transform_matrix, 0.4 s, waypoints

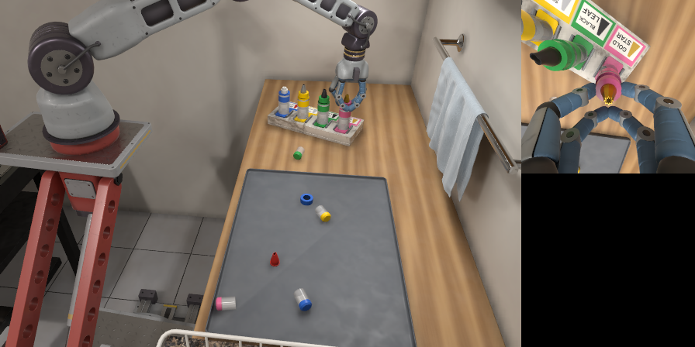R 596 -623 134, 0 1 -100, 27 -96 -1, 26, tips 18 -20 146, 18 22 146, -18 5 146, -18 -5 146. Base. Camera -582 -596 739, 78 17 -60, 20 -98 -1
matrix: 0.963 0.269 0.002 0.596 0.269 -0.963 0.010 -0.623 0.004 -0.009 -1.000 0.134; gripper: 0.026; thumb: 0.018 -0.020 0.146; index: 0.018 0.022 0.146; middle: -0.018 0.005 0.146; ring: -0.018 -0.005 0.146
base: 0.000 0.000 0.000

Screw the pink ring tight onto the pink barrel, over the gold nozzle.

matrix: 0.772 -0.636 0.012 0.599 -0.636 -0.771 0.013 -0.607 0.001 -0.017 -1.000 0.134; gripper: 0.012; thumb: 0.018 -0.005 0.141; index: 0.018 0.000 0.137; middle: -0.018 -0.017 0.134; ring: -0.018 0.017 0.134
